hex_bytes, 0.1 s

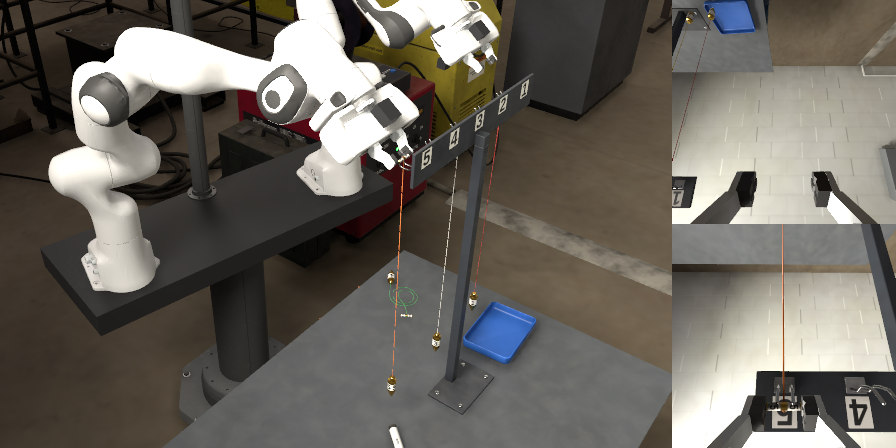R 106 625 1097, 63 59 -51, 63 0 78, 29. L 352 694 1660, 61 63 -49, 63 0 78, 46. Camera 1259, 0 57 82, 100 -1 0

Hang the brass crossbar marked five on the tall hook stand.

8067FC82B800800800C3B8007FF8008008008006D6
